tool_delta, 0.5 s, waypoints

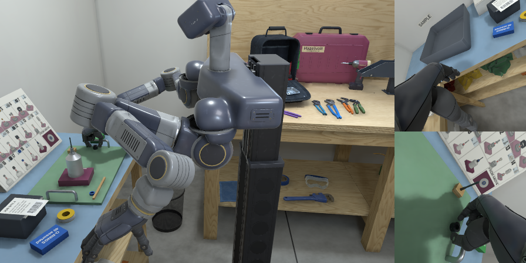R -462 666 1291, 0 96 28, -100 0 0, 16, tips 15 25 124, 15 69 125, 7 43 74, -10 40 66, -21 39 60. L -160 516 505, 0 100 0, 100 0 9, 96, tips 15 12 123, 21 -106 124, 4 -106 125, -13 -107 122, -28 -104 102. Base. Camera 699, 0 42 91, 100 -1 0

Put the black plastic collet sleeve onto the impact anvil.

R500500505500500500493t500505500i500495500m500500499r500500499l500500500 L500500500500500500500 B500500500
